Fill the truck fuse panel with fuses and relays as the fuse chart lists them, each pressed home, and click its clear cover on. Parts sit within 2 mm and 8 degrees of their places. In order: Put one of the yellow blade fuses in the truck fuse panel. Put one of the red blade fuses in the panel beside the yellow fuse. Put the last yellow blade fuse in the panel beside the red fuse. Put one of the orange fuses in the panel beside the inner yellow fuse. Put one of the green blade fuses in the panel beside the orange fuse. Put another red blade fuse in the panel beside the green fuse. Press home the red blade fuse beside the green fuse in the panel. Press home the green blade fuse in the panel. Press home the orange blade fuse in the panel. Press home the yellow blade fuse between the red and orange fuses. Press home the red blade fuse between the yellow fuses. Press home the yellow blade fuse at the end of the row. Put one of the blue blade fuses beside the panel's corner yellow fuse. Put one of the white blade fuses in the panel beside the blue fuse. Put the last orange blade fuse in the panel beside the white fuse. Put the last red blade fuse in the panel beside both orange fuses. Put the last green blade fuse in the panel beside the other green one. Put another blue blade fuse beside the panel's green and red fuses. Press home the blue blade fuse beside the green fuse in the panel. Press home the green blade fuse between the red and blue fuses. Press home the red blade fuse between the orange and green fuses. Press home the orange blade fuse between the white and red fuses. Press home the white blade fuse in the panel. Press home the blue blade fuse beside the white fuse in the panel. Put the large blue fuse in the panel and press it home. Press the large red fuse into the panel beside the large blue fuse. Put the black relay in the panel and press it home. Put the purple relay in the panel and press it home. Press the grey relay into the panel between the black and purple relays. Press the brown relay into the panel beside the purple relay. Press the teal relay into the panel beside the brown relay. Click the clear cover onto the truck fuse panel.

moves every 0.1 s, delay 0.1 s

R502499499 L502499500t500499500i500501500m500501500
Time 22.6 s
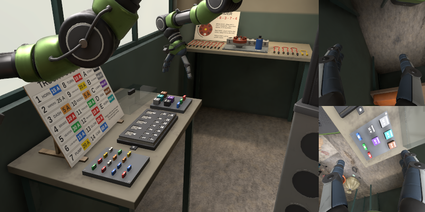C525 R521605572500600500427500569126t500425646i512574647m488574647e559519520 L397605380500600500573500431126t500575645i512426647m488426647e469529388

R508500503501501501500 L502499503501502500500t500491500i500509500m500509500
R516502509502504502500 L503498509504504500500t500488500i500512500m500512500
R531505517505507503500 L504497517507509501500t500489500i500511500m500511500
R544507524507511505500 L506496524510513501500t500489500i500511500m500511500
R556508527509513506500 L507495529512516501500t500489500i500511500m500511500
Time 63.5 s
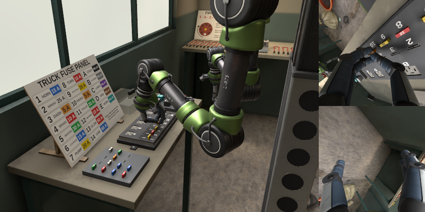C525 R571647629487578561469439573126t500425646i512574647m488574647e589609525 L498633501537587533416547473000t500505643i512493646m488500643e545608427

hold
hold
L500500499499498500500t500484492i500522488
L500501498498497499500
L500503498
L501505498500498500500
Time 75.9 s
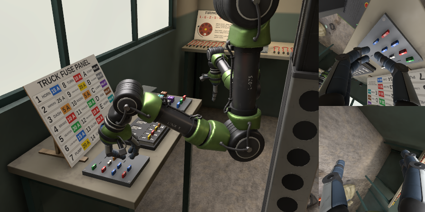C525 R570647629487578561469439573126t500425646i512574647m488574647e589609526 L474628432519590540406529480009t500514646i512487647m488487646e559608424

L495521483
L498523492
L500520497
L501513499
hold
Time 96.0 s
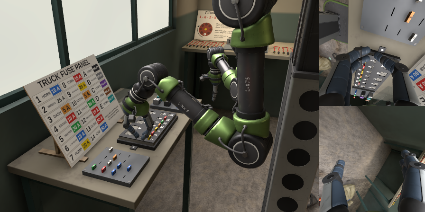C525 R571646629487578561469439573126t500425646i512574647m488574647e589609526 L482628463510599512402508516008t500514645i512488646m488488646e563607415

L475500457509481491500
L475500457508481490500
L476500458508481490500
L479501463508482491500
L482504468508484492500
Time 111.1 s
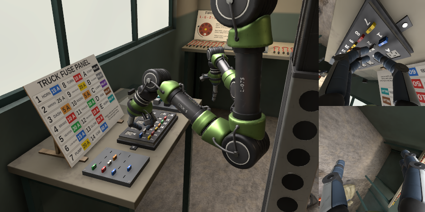C525 R571647629487578561469439573126t500425646i512574647m488574647e589609526 L484631487506590544405519473009t500514645i512486647m488488646e559608414

L476491459498503496500
L471496450497503495500
L468499445497504495500
L467500444497504495500
L468500444497504495500
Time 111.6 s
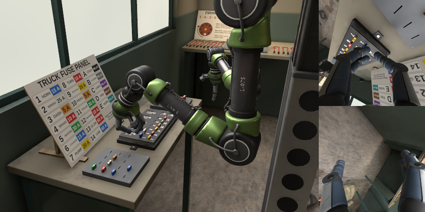C525 R571647629487578561469439573126t500425646i512574647m488574647e589609526 L474627471512590542406524477008t500513646i512488647m488488646e556608420

L471502450497503496500
L476506458498503497500
L484514471498502498500
L491521483
L496523492
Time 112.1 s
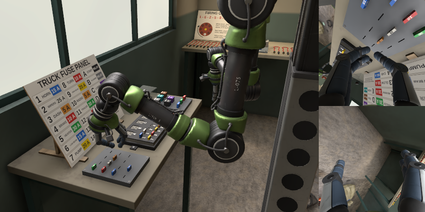C525 R570646629487578561469439573126t500425646i512574647m488574647e589609525 L463630451520590539406529481008t500513646i512488647m488488646e547609423

L500520497
L501513499
hold
hold
hold
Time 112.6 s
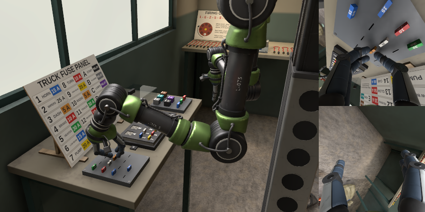C525 R571647629487578561469439573126t500425646i512574647m488574647e589609525 L462637449520590538406529481008t500513646i512488647m488488646e548609423

hold
L502501499i500501500
L502502499t500496498i500504499m500503499
L502502499t500497500i500504500m500503500
Lt500496500i500505500m500504500
Lt500497501i500504500m500504500
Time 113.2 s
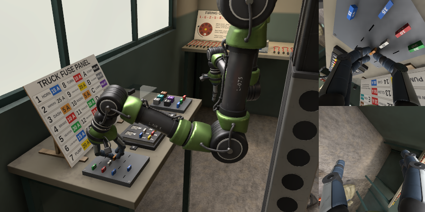C525 R571647629487578561469439573126t500425646i512574647m488574647e589609525 L462638449520590538406529481003t500511645i512491646m488490646e549609423

Lt500496500i500505500m500504500
Lt500498499i500503499m500501500
Lt500490495i500509496m500507497
Lt500482489i500516491m500513493
Lt500479488i500519490m500515492
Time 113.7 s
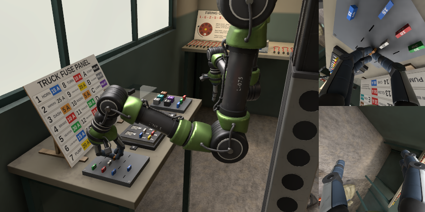C525 R571647629487578561469439573126t500425646i512574647m488574647e589609525 L462638449520590538406529481000t500508645i512493647m488495646e549609423

Lt500481489i500519490
Lt500482490i500520489
hold
hold
L500497499
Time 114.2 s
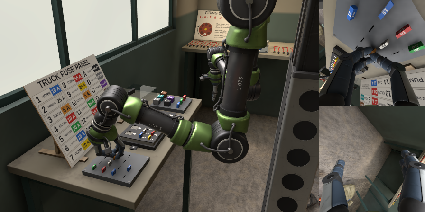C525 R571646629487578561469439573126t500425646i512574647m488574647e589609525 L462638449520590538406529481000t500505643i512493646m488500643e549609423

L500494499
L501489499
L501484500
L503478503
L506475509500499499500
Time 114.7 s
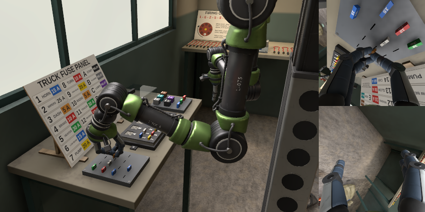C525 R571647629487578561469439573126t500425646i512574647m488574647e589609525 L462635449520590538406529480000t500505643i512493646m488500643e548609423

L512480520500499497500
L518487532499499496500
L525494545498499494500
L530497554498498493500
L532499559498498493500
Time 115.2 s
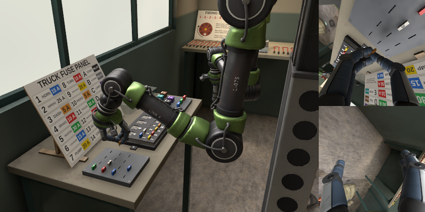C525 R571646629487578561469439573126t500425646i512574647m488574647e589609525 L468628459523590537408532479000t500505643i512493646m488500643e547609423

L533499561498498493500t500483491i500521489
L533500561498498493500
L533500559498498493500
L528503551498498494500
L523507540499498495500
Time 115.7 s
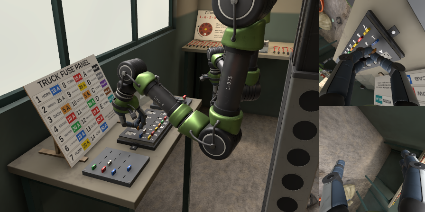C525 R571647629487578561469439573126t500425646i512574647m488574647e589609525 L481628485531589534412540475000t500505643i512493646m488500643e544608427

L515512526500499496500
L508514513
L504511504
L502506500
hold
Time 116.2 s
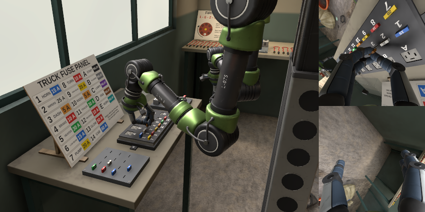C525 R571647629487578561469439573126t500425646i512574647m488574647e589609525 L487632496535588533415544473000t500505643i512493646m488500643e543608429

hold
hold
L500501499499498499500
L500502499498496498500t500484492i500522488
L500504499
L501505499500498500500
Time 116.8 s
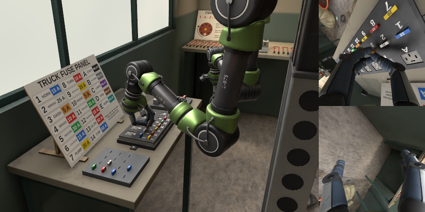C525 R571647629487578561469439573126t500425646i512574647m488574647e589609525 L488633496535587533416545471000t500505643i512493646m488500643e543608429

L501505499502500505500
L501505499504500510500
L501505499505500513500
L500506499505500514500
L500506499504500511500
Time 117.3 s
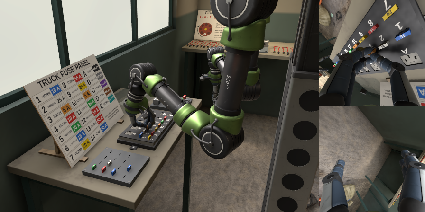C525 R571647629487578561469439573126t500425646i512574647m488574647e589609525 L488635496528589536413539471000t500505643i512493646m488500643e546609426

hold
hold
hold
hold
L500502499502500504500t500492497i500512495m500505498
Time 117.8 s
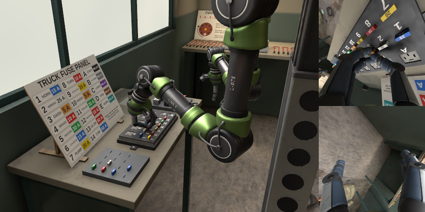C525 R571647629487578561469439573126t500425646i512574647m488574647e589609525 L488635496520590539410532472000t500505643i512493646m488500643e550609422

L501499499503500508500t500501500i500501500m500501500
L502499499504500511500t500501500i500499500m500499500
L503499499504500512500t500502500i500498500m500498500
L503498499504500510500t500503500i500497500m500496500
L502497499503500507500t500506500i500494500m500492500
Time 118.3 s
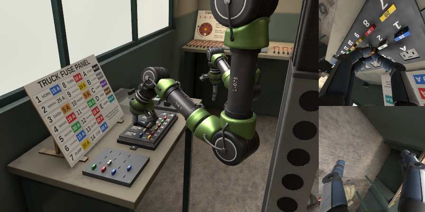C525 R571647629487578561469439573126t500425646i512574647m488574647e589609526 L488635496511590542407524473000t500507644i512491646m488498644e554609418

L501492499502500504500t500508500i500494500m500491501
L500486498t500504501i500499500m500494502
L496482491t500501501m500497502
L491481481m500498501
L484486467499501498500m500499501
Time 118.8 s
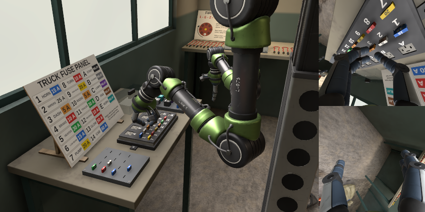C525 R571647629487578561469439573126t500425646i512574647m488574647e589609526 L487631495505589545405518473009t500514645i512486646m488489646e556608415

L477492454499502497500
L473497446498503497500
L470499441498503497500
L469499440498502497500
L469499439498502497500
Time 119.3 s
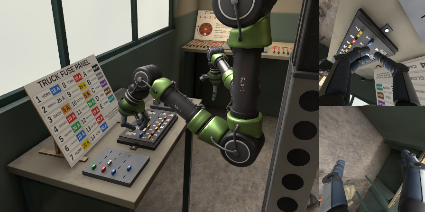C525 R571647629487578561469439573126t500425646i512574647m488574647e589609526 L478628477510590543405522476009t500514645i512487646m488488647e558608418

L469499439498502497500
L470500439497502497500
L469500439497502497500
L470500440497503496500
L473502446
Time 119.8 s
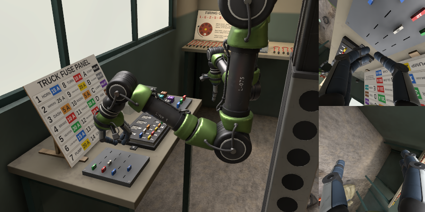C525 R571647629487578561469439573126t500425646i512574647m488574647e589609526 L465628451515590541406526478009t500514645i512487646m488488647e550609423

L478505455498502497500
L486513469
L492520481
L496523490
L499521496
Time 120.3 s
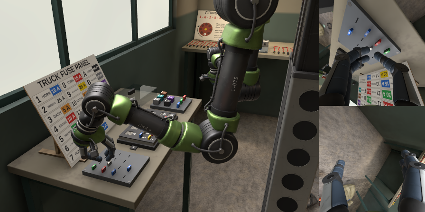C525 R570646629487578561469439573126t500425646i512574647m488574647e589609525 L456631434520590539407530480009t500514645i512487646m488488647e541608422

L500514499
hold
hold
hold
hold
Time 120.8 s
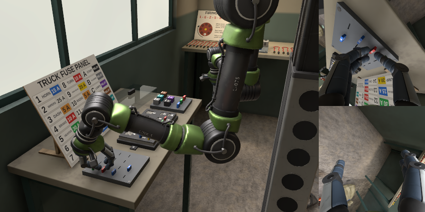C525 R571646629487578561469439573126t500425646i512574647m488574647e589609525 L455637433520590538407529480009t500514645i512487646m488488647e542608422

L502501499t500498500i500503500m500502500
L502502498t500497499i500502499m500503499
L502502498t500498500i500502500m500503500
Lt500496500i500504500m500505500
Lt500497501i500503501
Lt500496501i500504501m500505500
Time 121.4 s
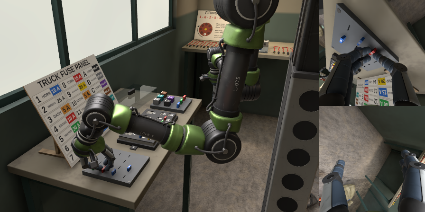C525 R571646629487578561469439573126t500425646i512574647m488574647e589609525 L456638433520590538407529480001t500510645i512491646m488492647e543608422

Lt500496500i500505500
Lt500495497i500505498m500504498
Lt500487492i500511494m500509495
Lt500479487i500518490m500515491
Li500518490
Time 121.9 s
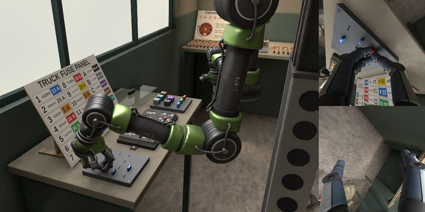C525 R571646629487578561469439573126t500425646i512574647m488574647e589609525 L456638432520590538407529480000t500506644i512492646m488498645e543608422

Li500519490m500513493
Lt500483490m500512494
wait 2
L500497500
L501494500
L501490500
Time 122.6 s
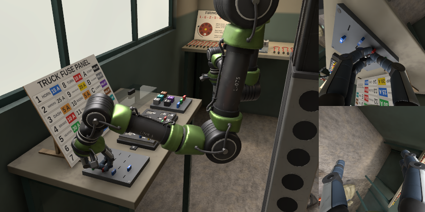C525 R571646629487578561469439573126t500425646i512574647m488574647e589609525 L456638433520590538407529480000t500505643i512493646m488500644e543608422

L501485500
L502480502500501500500
L504476506
L508479515499500499500
L513486526499499498500
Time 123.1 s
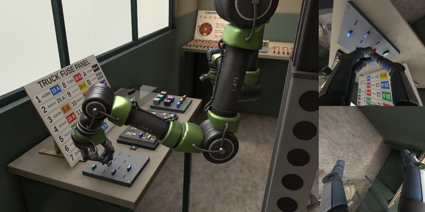C525 R571646629487578561469439573126t500425646i512574647m488574647e589609525 L456630434520590538406529480000t500505643i512493646m488500644e541608422

L520493539499499497500
L525497549499499496500
L528499555499499495500
L529500557498498495500
L529499558498498495500
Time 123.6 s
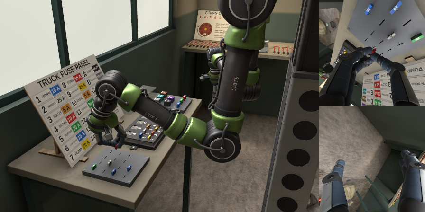C525 R571647629487578561469439573126t500425646i512574647m488574647e589609525 L465628452524590536408533478000t500505643i512493646m488500644e545609423

L529499558499498495500t500483491i500520489
L529500557499498495500
L529500557499498495500
L530500557499498495500
L529499558499499495500
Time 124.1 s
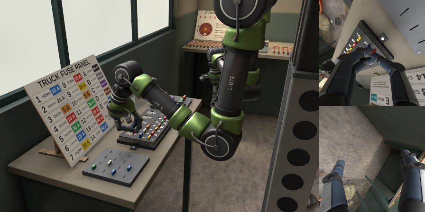C525 R571647629487578561469439573126t500425646i512574647m488574647e589609525 L478628477529589534412539474000t500505643i512493646m488500644e545609425

L528499556499499495500
L527501552499499495500
L522504544499498496500
L518508534
L511512521500499498500
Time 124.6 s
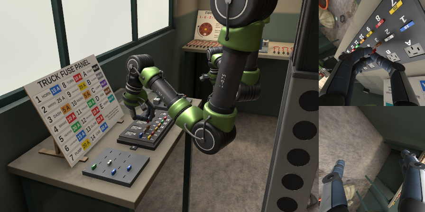C525 R571647630487578561469439573126t500425646i512574647m488574647e589609525 L489629500534588532415544471000t500505643i512493646m488500644e541608431

L506514510
L502510503
hold
L501501499
hold
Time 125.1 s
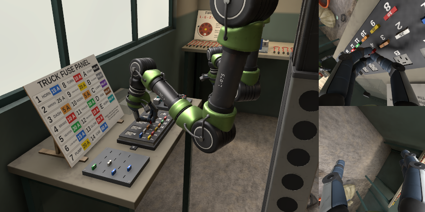C525 R571647629487578561469439573126t500425646i512574647m488574647e589609525 L491633504535588533416545471000t500505643i512493646m488500644e541608432

Lt500484492i500520489
hold
L501501499
L501504498501498500500
L501506498502498503500
L501507498503498507500
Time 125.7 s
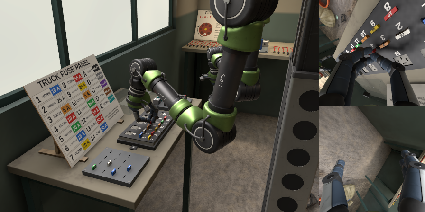C525 R571647629487578561469439573126t500425646i512574647m488574647e589609525 L491634504535588533416545471000t500505644i512493646m488500644e541608432

L501506499504499511500
L501506499505500514500
L500506499505500513500i500521488
hold
L500505499502500504500
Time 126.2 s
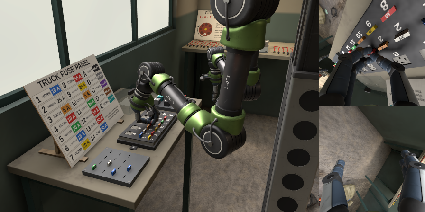C525 R571647629487578561469439573126t500425646i512574647m488574647e589609525 L491635504522590538410534472000t500504643i512492645m488500644e547609426

L500504500
hold
hold
L501502499502500504500t500492496i500511495m500506497
L502500499503500508500t500499500i500501500m500501500
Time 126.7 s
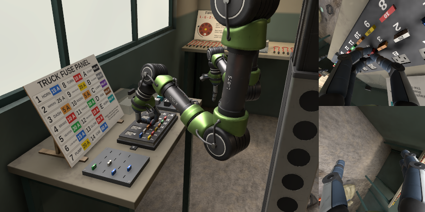C525 R571647629487578561469439573126t500425646i512574647m488574647e589609525 L491635504519590540409532472000t500504643i512492645m488500644e548609424

L502499499504500511500t500501500i500499500m500499500
L502499499504500512500t500503500i500498500m500498500
L502499499504500510500t500503500i500497500m500497500
L502497499503500507500t500506500i500494500m500491500
L502493499502500504500t500506501i500493501m500490501
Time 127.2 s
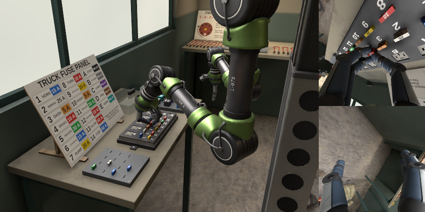C525 R571647629487578561469439573126t500425646i512574647m488574647e589609526 L491635504507589544406521473000t500508644i512489645m488498644e553609418

L500486498t500503501i500497501m500494502
L496482491t500501501i500502501m500497502
L490480483500501500500t500501501
L482485470499501499500m500499500
L474491459499502497500m500499500
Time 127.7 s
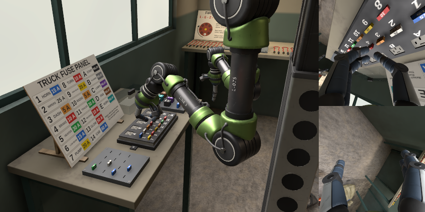C525 R571647630487578561469439573126t500425646i512574647m488574647e589609526 L489630501504589546405518474009t500513645i512486646m488488646e554608417

L468497450498502497500
L465499446498502497500
L464499444498502497500
L464499444498502497500
L464500443498502497500
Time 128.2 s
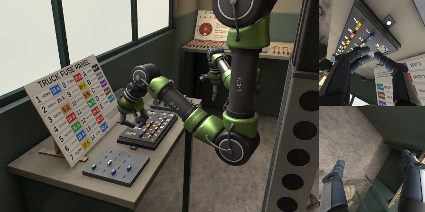C525 R571647629487578561469439573126t500425646i512574647m488574647e589609526 L476628482510589544405522476009t500513645i512487646m488488646e555608419

L464500443498502497500
L464500443497502497500
L464499443497502498500
L464499444497502498500
L465500445498502498500
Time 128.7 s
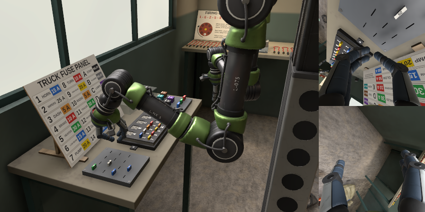C525 R571647629487578561469439573126t500425646i512574647m488574647e589609526 L461628458516590541406526479009t500513645i512487646m488488646e546609423

L469502451498502497500
L474505459
L482513471498501499500
L490520482
L496523492499500500500
